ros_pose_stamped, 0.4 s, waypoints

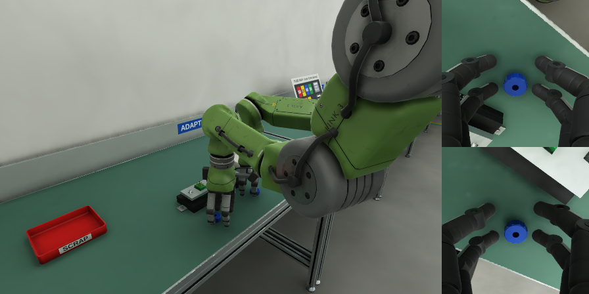R 433 -79 26, 0 0 -100, 55 -84 0, 41, tips 18 -29 147, 18 28 146, -18 28 146, -18 -28 146. L 403 76 26, 0 0 -100, -54 84 0, 41, tips 18 29 147, 18 -28 147, -18 -29 147, -18 29 147. Base. Camera 13 479 459, 64 -66 -39, -72 -70 0
right_pose: {position: {x: 0.4334, y: -0.0794, z: 0.0265}, orientation: {x: 0.958, y: 0.285, z: 0.000, w: 0.000}}
right_gripper: {position: 0.0410}
right_thumb: {thumb_x: 0.0184, thumb_y: -0.0290, thumb_z: 0.1465}
right_index: {index_x: 0.0184, index_y: 0.0281, index_z: 0.1464}
right_middle: {middle_x: -0.0184, middle_y: 0.0281, middle_z: 0.1464}
right_ring: {ring_x: -0.0184, ring_y: -0.0284, ring_z: 0.1462}
left_pose: {position: {x: 0.4025, y: 0.0765, z: 0.0261}, orientation: {x: -0.282, y: 0.959, z: 0.000, w: 0.001}}
left_gripper: {position: 0.0411}
left_thumb: {thumb_x: 0.0184, thumb_y: 0.0288, thumb_z: 0.1468}
left_index: {index_x: 0.0184, index_y: -0.0283, index_z: 0.1468}
left_middle: {middle_x: -0.0184, middle_y: -0.0285, middle_z: 0.1466}
left_ring: {ring_x: -0.0184, ring_y: 0.0287, ring_z: 0.1465}
base: {forward: 0.0000, left: 0.0000, turn_left: 0.000}

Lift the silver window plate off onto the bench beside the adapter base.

right_pose: {position: {x: 0.4676, y: -0.1173, z: 0.0763}, orientation: {x: 0.986, y: 0.170, z: 0.000, w: 0.000}}
right_gripper: {position: 0.0261}
right_thumb: {thumb_x: 0.0184, thumb_y: -0.0209, thumb_z: 0.1460}
right_index: {index_x: 0.0184, index_y: 0.0203, index_z: 0.1459}
right_middle: {middle_x: -0.0184, middle_y: 0.0201, middle_z: 0.1461}
right_ring: {ring_x: -0.0184, ring_y: -0.0211, ring_z: 0.1458}
left_pose: {position: {x: 0.4245, y: 0.0618, z: 0.0718}, orientation: {x: -0.049, y: 0.999, z: 0.000, w: 0.001}}
left_gripper: {position: 0.0646}
left_thumb: {thumb_x: 0.0184, thumb_y: 0.0404, thumb_z: 0.1468}
left_index: {index_x: 0.0184, index_y: -0.0408, index_z: 0.1469}
left_middle: {middle_x: -0.0184, middle_y: -0.0403, middle_z: 0.1466}
left_ring: {ring_x: -0.0184, ring_y: 0.0403, ring_z: 0.1466}
